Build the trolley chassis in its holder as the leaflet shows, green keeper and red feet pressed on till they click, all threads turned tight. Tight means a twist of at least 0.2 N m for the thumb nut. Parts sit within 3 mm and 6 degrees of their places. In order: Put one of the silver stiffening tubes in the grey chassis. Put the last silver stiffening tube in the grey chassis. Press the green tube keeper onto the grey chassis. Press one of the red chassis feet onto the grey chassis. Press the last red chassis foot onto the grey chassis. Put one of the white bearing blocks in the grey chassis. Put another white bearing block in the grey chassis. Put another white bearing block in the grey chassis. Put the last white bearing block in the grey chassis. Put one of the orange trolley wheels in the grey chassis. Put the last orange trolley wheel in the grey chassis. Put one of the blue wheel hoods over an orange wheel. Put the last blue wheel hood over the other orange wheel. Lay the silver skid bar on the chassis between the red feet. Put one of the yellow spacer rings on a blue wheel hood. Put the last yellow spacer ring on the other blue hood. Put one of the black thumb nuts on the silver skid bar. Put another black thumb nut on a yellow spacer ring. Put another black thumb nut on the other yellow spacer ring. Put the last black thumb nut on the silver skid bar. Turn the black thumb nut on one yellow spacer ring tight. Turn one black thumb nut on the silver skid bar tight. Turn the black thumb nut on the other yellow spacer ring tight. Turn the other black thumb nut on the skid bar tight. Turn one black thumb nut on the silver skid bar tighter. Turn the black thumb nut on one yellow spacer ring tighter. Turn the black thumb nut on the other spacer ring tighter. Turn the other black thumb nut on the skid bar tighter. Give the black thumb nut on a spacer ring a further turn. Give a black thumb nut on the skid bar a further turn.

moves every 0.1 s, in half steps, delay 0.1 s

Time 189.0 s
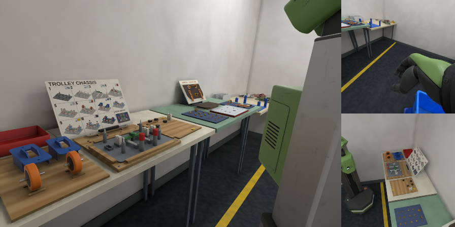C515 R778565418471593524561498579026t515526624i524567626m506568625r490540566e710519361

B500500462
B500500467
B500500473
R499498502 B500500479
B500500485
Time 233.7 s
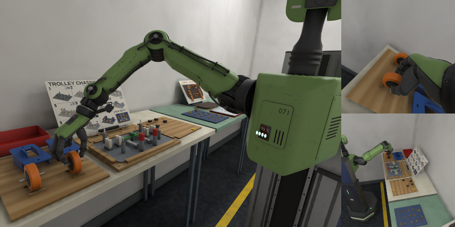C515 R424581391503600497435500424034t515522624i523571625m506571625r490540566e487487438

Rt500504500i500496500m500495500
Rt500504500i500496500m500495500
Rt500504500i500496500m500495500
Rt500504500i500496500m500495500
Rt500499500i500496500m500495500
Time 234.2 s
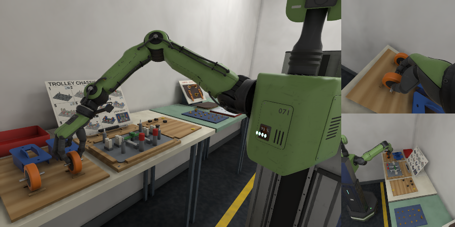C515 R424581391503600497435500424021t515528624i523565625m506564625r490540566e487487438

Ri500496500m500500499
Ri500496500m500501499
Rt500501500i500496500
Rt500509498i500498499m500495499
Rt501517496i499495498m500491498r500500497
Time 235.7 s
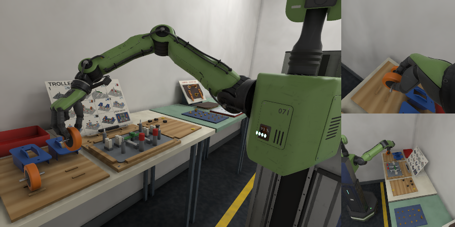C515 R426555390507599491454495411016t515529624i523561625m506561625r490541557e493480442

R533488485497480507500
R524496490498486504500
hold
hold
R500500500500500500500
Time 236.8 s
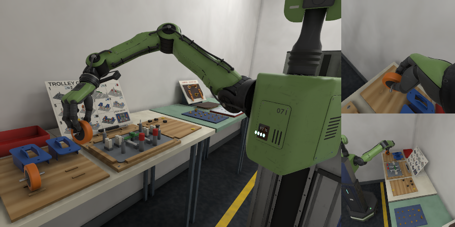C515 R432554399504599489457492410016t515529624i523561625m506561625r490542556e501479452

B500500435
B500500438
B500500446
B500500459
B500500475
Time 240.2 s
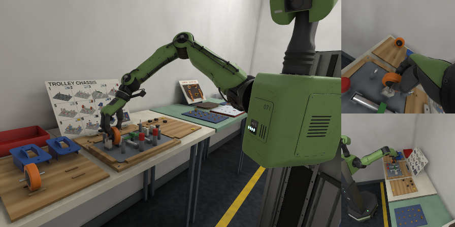C515 R444574435500600501435500424016t515529624i523561625m505560625r490543556e514482468

R501508498502500504500
R501508498502500504500
R501508498
R501506498502500501500
hold
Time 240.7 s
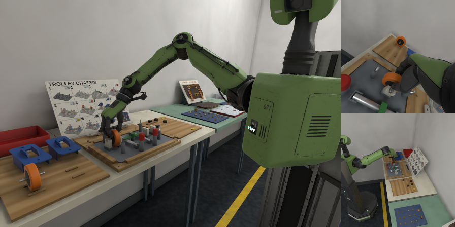C515 R444577435498600502435500424016t515529624i523561625m505560625r490543556e514483468

hold
R500498500
hold
R498502499502500501500
R500504500
R501504498502500501500t500521493m500488494
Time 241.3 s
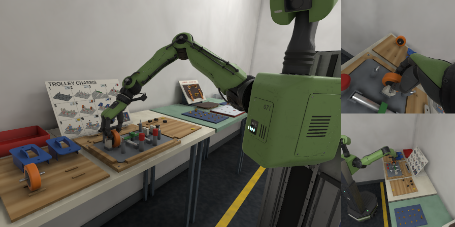C515 R444577435497600503435500424016t515529624i523561625m505560625r490543556e513483468

hold
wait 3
Rt500511497i499495498m500494497
Rt501500500i500500501m500499500
Rt500499500i500502500m500501500
Rt500498500i500503500m500503500
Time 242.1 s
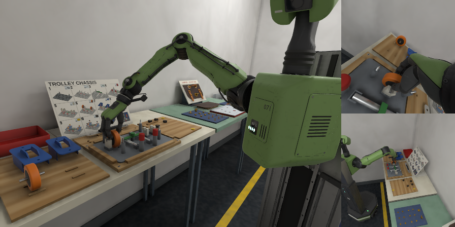C515 R444577435496600503435500424020t515527625i523562625m506562625r490543556e513483468

Rt500497500i500504500m500504500
Rt500493500i500508500m500510500r500499502
R500500500t500494500i500509500m500509500r500498506
Rt500497500i500509500r500497507
Ri500504500r500498506
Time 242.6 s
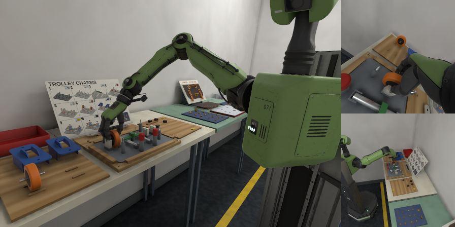C515 R444577435496600503435500424036t515520625i523572625m506572625r490541561e513483468

Rr500499504
R500488500497498500500r500500503
R500464500494492500500
R492446509491494498500
R481440526490502497500
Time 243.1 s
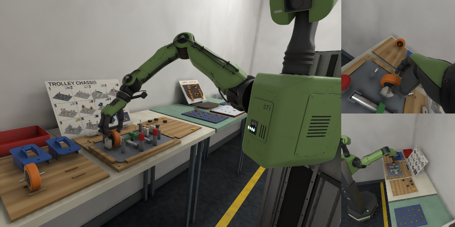C515 R443569437497600498437497422037t515521625i523573625m506572625r490540566e516482469

R471452541490514494500i500499500
R465478551492526494500
R467498551494528495500
R474502541495522496500
R484502525498514499500
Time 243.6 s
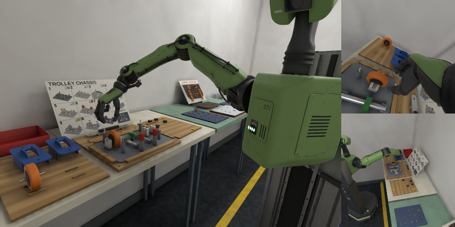C515 R435565448501600492424495435037t515521625i523572625m506572625r490540566e516485472

R492500509500506500500
hold
hold
hold
B500500504
B500500514
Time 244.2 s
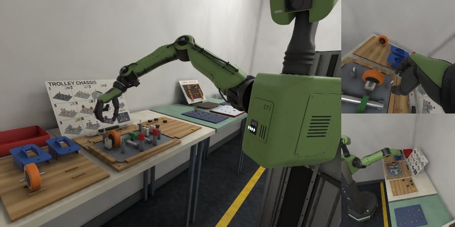C515 R434565449500600492422495438037t515520625i523572625m506572625r490540566e515485471

B500500528
R498500496 B500500543
R500500494 B500500555
B500500563
B500500569
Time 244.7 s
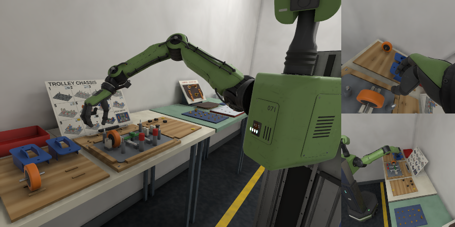C515 R425565420502600492434495425037t515520625i523572625m506572625r490540566e501485457

B500500572
R500500497 B500500571
B500500567
B500500560
B500500550
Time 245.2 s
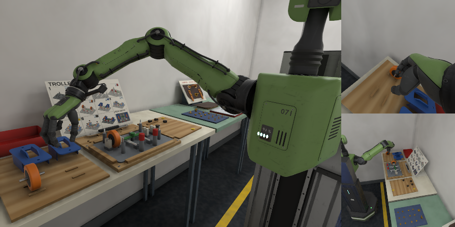C515 R420565379504600493454495412037t515520625i523572625m506572625r490540566e483485430

R499498503 B500500538
B500500524
R499500503 B500500510
R500500504
hold
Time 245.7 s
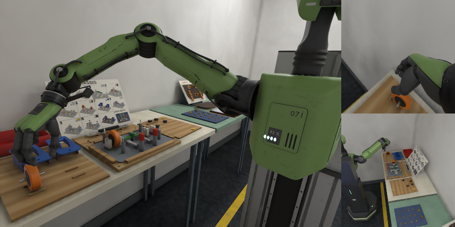C515 R420565361504600493463495407037t515521625i523572625m506572625r490540566e479485421

hold
hold
hold
R473498512501514497500t500499500i500501500m500502500
R444496527500530496500
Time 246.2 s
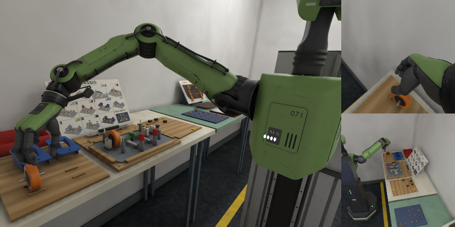C515 R418564363505600493459496409037t515520625i523573625m506573625r490540566e479485421

R431500532500538494500
R435506531502536495500
R459520517504524499500
R486532503504512500500
R497524499
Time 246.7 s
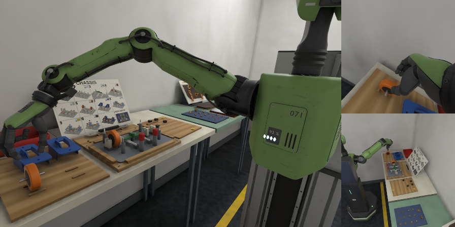C515 R405568370507600494437499422039t515520625i523573625m506574625r490540566e476489417

R500508500501502502500
R500502500
hold
hold
R500518500503502501500
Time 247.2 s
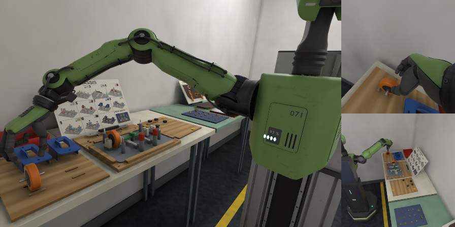C515 R405569370506600494436499423039t515520625i523573625m506574625r490540566e476490417

R500536500506502504500
R501540497507502506500
R501534497507502506500
R502526499504502505500
R502520499504500505500
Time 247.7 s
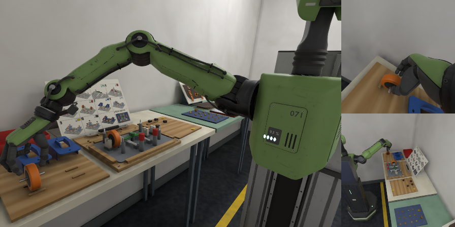C515 R405579370501600499435500424039t515520625i523573625m506574625r490540566e474492415

hold
hold
R500500500
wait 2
Rt500506500i500495500m500496500
hold
Rt500506500i500495500m500496500
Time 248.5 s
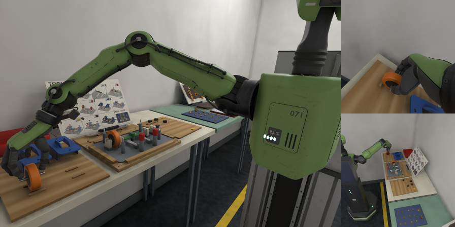C515 R405580370500600500435500424031t515524625i523570625m506571625r490540566e474492415

Rt500505500i500495500m500496500
Rt500504500i500495500m500496500
Rt500505500i500495500m500496500
Rt500504500i500495500m500496500
Rt500499500i500499500m500496500
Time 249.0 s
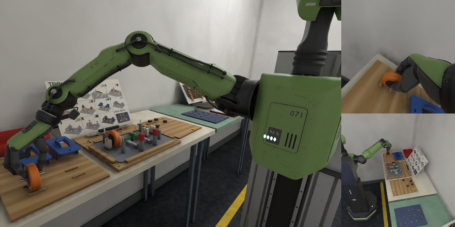C515 R405580370500600500435500424020t515529625i524564626m506565625r490540566e474492415

Rm500496500
Rm500498500
Rt501511497i500495499m500498499r500500499
Rt501520494i499491497m500495497r500500497
Rt502524492i498488496m499492496
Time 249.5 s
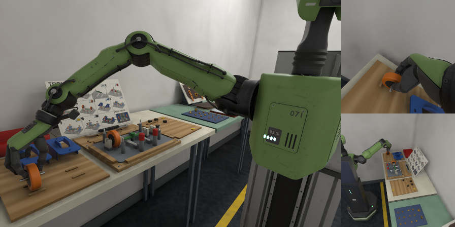C515 R405580370500600500435500424017t515531624i524562625m507563625r490540564e474492415

Rm499491496r500500497
R500486500497498499500r500500497
R500462500495494498500
R498436501493488498500t503521493r500500497
R500414500492484496500
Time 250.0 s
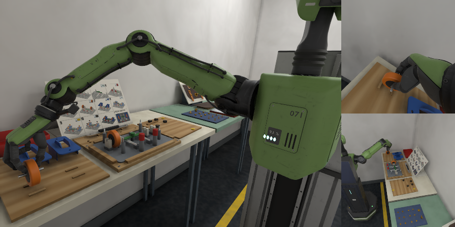C515 R405570370502600496440498420017t515531624i523562625m506563625r490540559e476490417

R511404496493478494500r500501497
R530406489495470493500
R553426482496462495500
R577458478497452499500r500501499
R587484476498450501500
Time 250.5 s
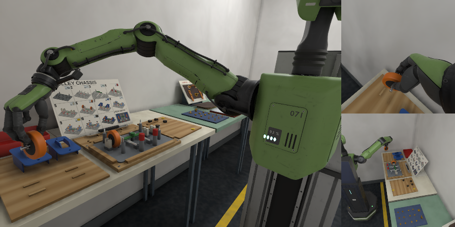C515 R416552366507600494466497406016t515531624i523562625m506563625r490541557e480483420

R585496477498452501500
R576502480498458501500r500501499
R559502487496468501500
R538502494498480501500
hold
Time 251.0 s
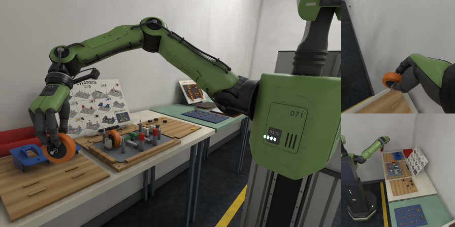C515 R433552361507600494500494400016t515531624i523562625m506563625r490543556e483480423

R504500500
hold
hold
B500500498
B500500491
B500500480
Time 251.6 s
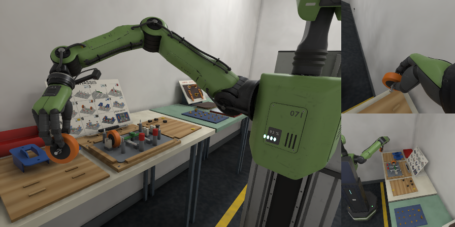C515 R433552362508600494500494400016t515531624i523562625m506563625r490543556e484480424

B500500468
B500500458
R499498503498500501500 B500500450
B500500442
R501498502 B500500435
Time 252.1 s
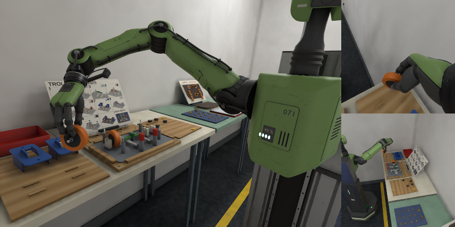C515 R433552386506600493485494401016t515531624i523562625m506563625r490543556e493480442

B500500430
B500500426
B500500423
R500500500 B500500421
B500500422
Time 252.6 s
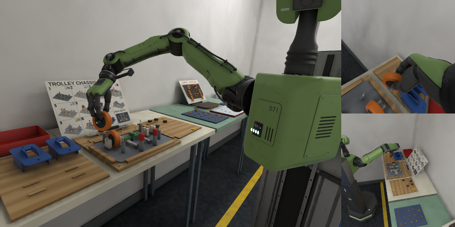C515 R443552434504600491456494410016t515531624i523562625m506563625r490543556e515480468

B500500424
B500500426
B500500431
B500500438
R499498497 B500500445
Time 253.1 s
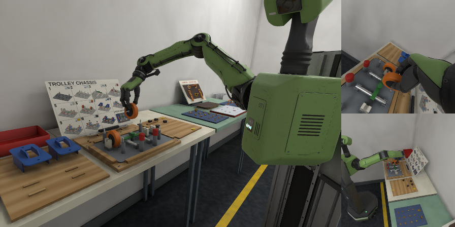C515 R461552470501600490435494424016t515531624i523562625m506563625r490543556e542480485

B500500453
R499498497 B500500462
B500500472
R499498497501500498500 B500500483
R500498496
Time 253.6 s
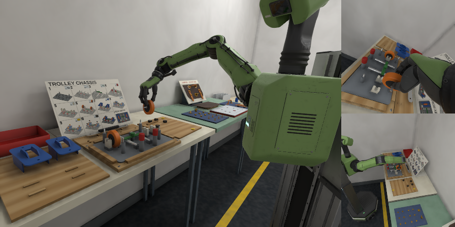C515 R477552489500600490424494435016t515531624i523562625m506563625r490543556e557480491

Ri498487496
R499500497
hold
hold
hold
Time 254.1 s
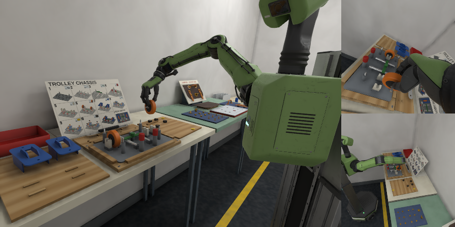C515 R477552488501600491424494435016t515531624i523562626m506563625r490543556e557480491

R500498470508486503500
R502502441515474505500
R504524431517472506500
R507552441517478506500
R505570468511490504500
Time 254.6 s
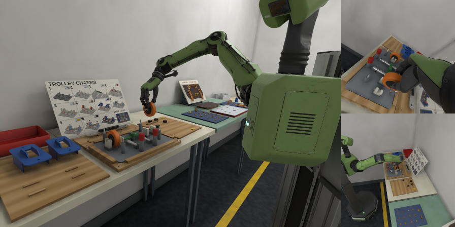C515 R477558476497600503438500422016t515531624i523562626m506563625r490543556e553475486

R503574491508502503500
R502562501506508502500
R501542498504508501500
R501520496
hold
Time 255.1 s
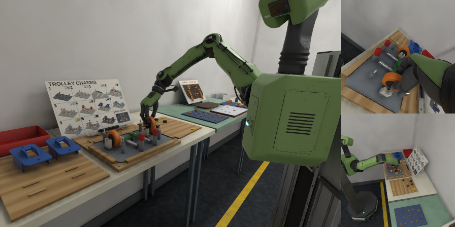C515 R478572475496600508435503424016t515531624i523562626m506563625r490543556e550479488

R500500500500500500500
hold
hold
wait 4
R500504500t503520493i499487495
R501508503501500503500
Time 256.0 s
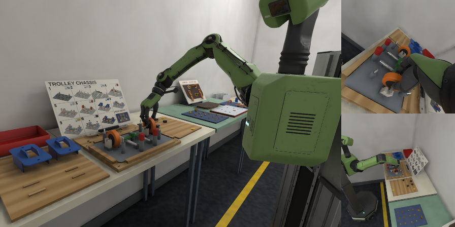C515 R478573475496600508435503424016t515531624i524562625m506563625r490543556e550479488

R502510501
R503510499501500503500
R501510498503500503500
R500508500
R500504500
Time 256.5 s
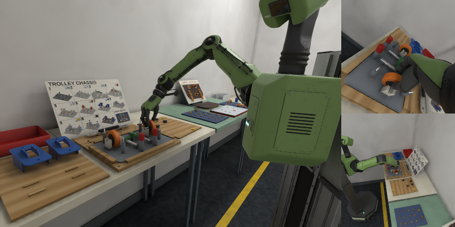C515 R478576475494599509435503424016t515531624i524562625m506563625r490543556e550481489

hold
hold
R501502498501500503500
R501506498
R501504498502500501500
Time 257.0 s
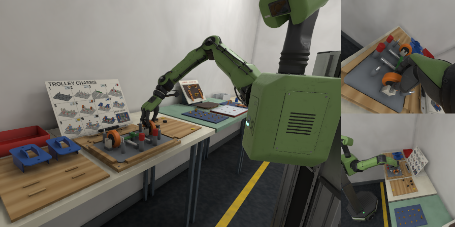C515 R478577475493599510435503424016t515531624i524562625m506563624r490543556e550481489

hold
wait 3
Rt502511497i499494498m500496499
Rt500499500i500499500m500499500
Rt500499500i500501500m500502500
Rt500498500i500503500m500503500
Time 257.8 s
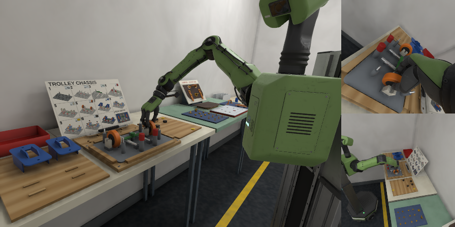C515 R478577475493599510435503424020t515528624i524562625m506563624r490543556e550481489

Rt500497500i500504500m500504500
Rt500493500i500509500m500508500r500499502
Rr500499505
Rm500505501r500499505
Rr500499506
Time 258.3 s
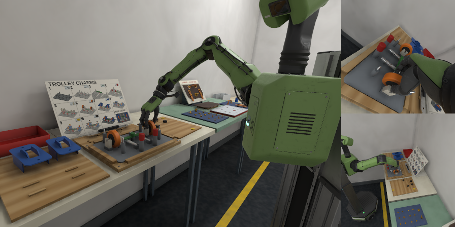C515 R478577475493599510435503424036t515521624i524572625m506573625r490541561e550481489

Rr500499505
R500486500497496501500r500499504
R500460500494492500500
R501444515488492498500r500500501
R506442543482498496500
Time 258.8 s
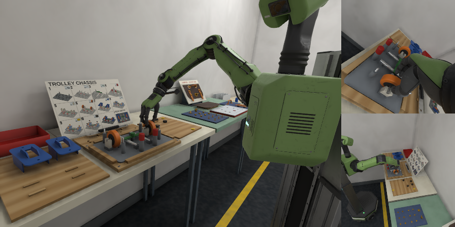C515 R478570476493600506438500421037t515521624i524572625m506573625r490540565e553480489

R510458565479506494500
R514482578479512494500
R516498572485514495500
R514504554489510494500
R510504531495506496500
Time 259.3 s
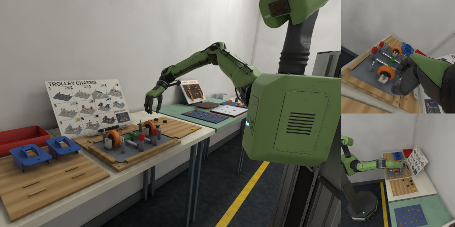C515 R482564493497599489431490428037t515521624i524572625m506573625r490540566e559488496

R502502511
hold
hold
B500500502
B500500509
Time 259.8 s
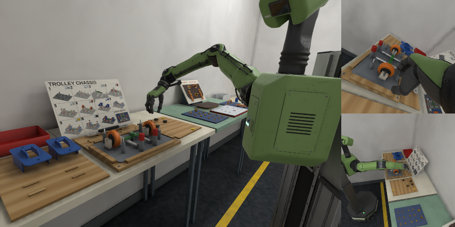C515 R482565494497599489431490429037t515521624i524572625m506573625r490540566e559489497

B500500520
B500500532
B500500542
R499498497 B500500550
R499498497 B500500558
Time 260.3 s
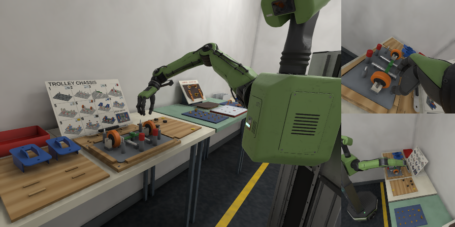C515 R468565480499599488440490420037t515521624i524572625m506573625r490540566e544489491

B500500565
R499500497 B500500570
B500500574
B500500577
B500500578
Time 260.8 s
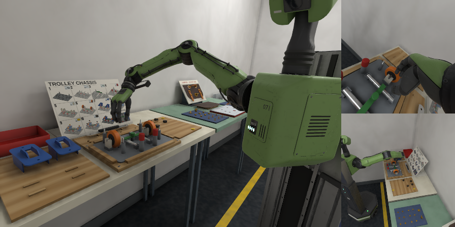C515 R446565442502599488464490407037t515521624i524572625m506573625r490540566e515489474

B500500578
B500500576
B500500573
B500500569
B500500563
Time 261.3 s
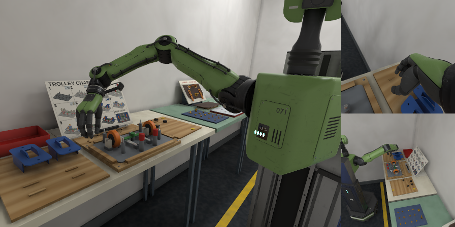C515 R433565394506599490494490401037t515521624i524572625m506573625r490540566e491489448

B500500555
B500500547
B500500538
B500500527
R499500503 B500500517
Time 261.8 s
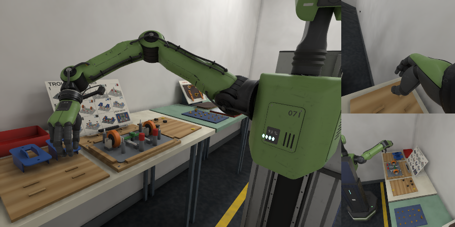C515 R432565371507599491508490401037t515521624i524572625m506573625r490540566e481489430

hold
hold
hold
R480496520499508496500t500494500i500507500m500506500 B500500500
R460492542499518492500
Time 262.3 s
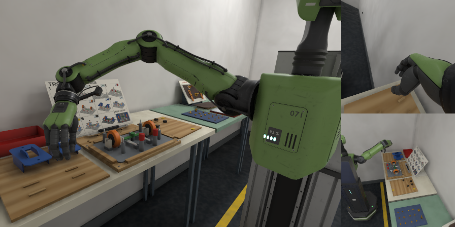C515 R431564371508599490507490401039t515520624i524574625m506574625r490540566e480489429

R448492560500526489500m500505500
R441492571501530491500
R440492575502532493500
R445494576502532493500
R447498577504532494500
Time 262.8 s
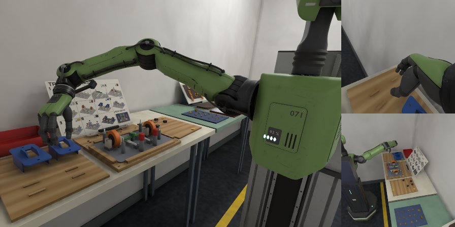C515 R416562390513598487478490403049t515515624i524579625m506579625r490540566e479497434

R448500579506532498500
R449500581508534499500
R451500582508534499500
R456500582509534501500
R457502580510532503500
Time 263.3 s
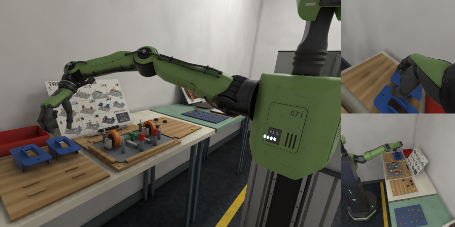C515 R403562413511599489449496414049t515515624i524579625m506579625r490540566e478503435

R466520564510528505500
R476540545508522505500
R487546524508514504500
R496538506
R499522498503502501500
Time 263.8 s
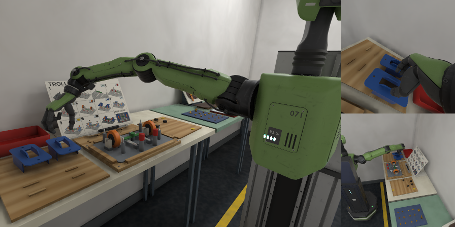C515 R398571424507600494434500424049t515515624i524579625m506579625r490540566e477508437

hold
R500500500
hold
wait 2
R500516496501500502500
R500534494501500504500
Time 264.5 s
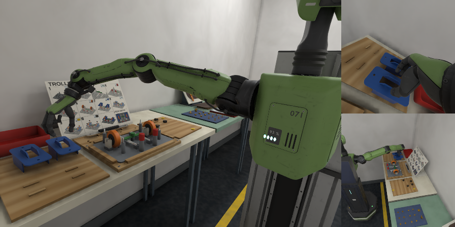C515 R397573424506600495434500425049t515515624i524579625m506579625r490540566e477508437

R499536496504500505500
R499530498504500505500
R502524499
R502518499501502502500
R500510500501502502500
